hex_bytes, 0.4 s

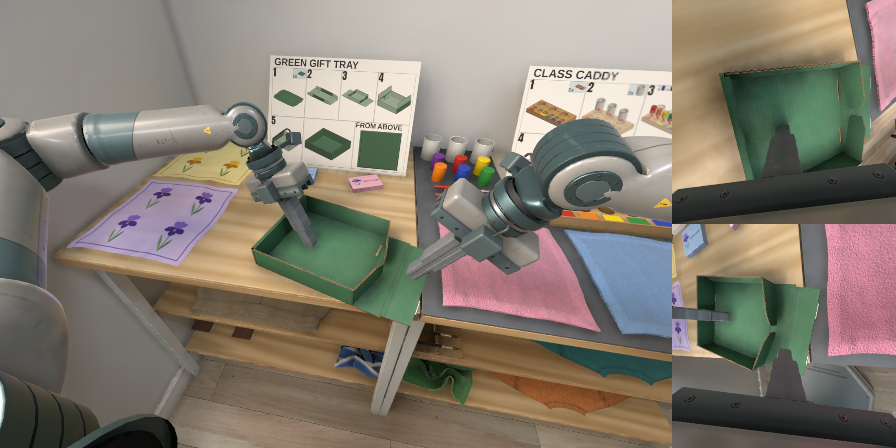R 135 374 300, -41 89 21, 79 46 -39, 0. L -57 435 431, 38 90 -19, 81 -43 -40, 0. Base. Head 20 42. Camera 451, 0 67 74, 100 0 0

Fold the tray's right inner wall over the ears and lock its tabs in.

654A5D80D9ED803807FFE800800800800800800FFF800800800800800
